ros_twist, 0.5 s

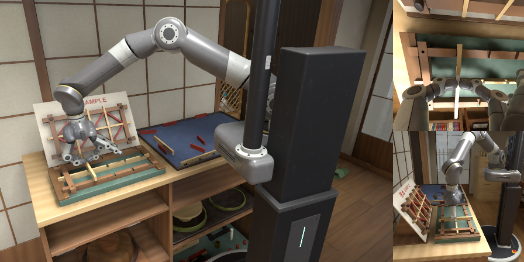R 374 596 871, 1 -7 -100, 21 -98 7, 0, tips 0 -14 158, 30 123 158, 0 10 160, -30 124 158. Base. Camera -650 575 1432, 84 -36 -41, -38 -93 3

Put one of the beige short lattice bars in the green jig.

twist: {linear: {x: 0.000, y: 0.001, z: -0.013}, angular: {x: 0.02, y: 0.00, z: 0.00}}
gripper: {position: 0.000}
thumb: {thumb_x: 0.000, thumb_y: 0.000, thumb_z: 0.000}
index: {index_x: 0.000, index_y: 0.000, index_z: 0.000}
middle: {middle_x: 0.000, middle_y: 0.000, middle_z: 0.000}
ring: {ring_x: 0.000, ring_y: 0.002, ring_z: -0.002}
cmd_vel: {linear: {x: 0.000, y: 0.000}, angular: {z: 0.000}}
